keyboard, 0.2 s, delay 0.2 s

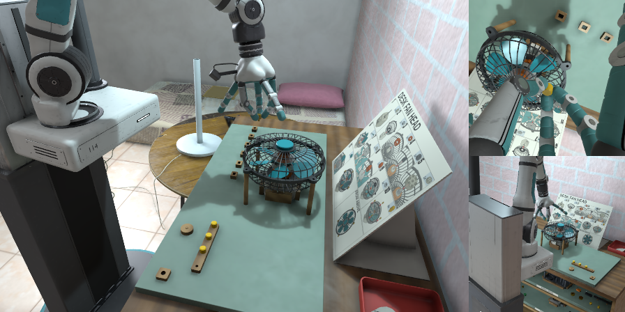R 63 351 791, 14 98 -16, 73 1 68, 10, tips 0 -12 147, 110 -35 132, 8 11 147, -8 11 147, -112 -37 129. Base. Camera 567, 0 52 85, 100 0 0

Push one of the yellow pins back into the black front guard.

> d1 f18 w1 x10
